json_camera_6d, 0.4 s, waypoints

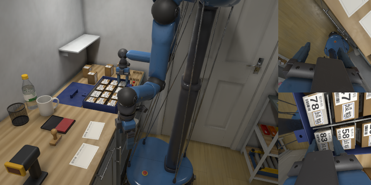R -122 -67 1463, -3 94 34, -98 -10 19, 52. L -59 204 868, -6 84 53, -38 -51 77, 94. Base. Camera 1639, 6 -84 -53
{"right": {"position": [-0.122, -0.067, 1.463], "rotation": [-0.214, 0.321, -0.923, -0.976, -0.102, 0.191], "gripper": 0.052}, "left": {"position": [-0.059, 0.204, 0.868], "rotation": [-0.924, 0.155, -0.350, -0.378, -0.514, 0.770], "gripper": 0.094}, "base": [0.000, 0.000, 0.000]}

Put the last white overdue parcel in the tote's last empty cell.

{"right": {"position": [-0.122, -0.068, 1.463], "rotation": [-0.215, 0.317, -0.924, -0.976, -0.100, 0.193], "gripper": 0.067}, "left": {"position": [-0.059, 0.204, 0.868], "rotation": [-0.924, 0.156, -0.350, -0.378, -0.514, 0.770], "gripper": 0.094}, "base": [0.000, 0.000, 0.000]}
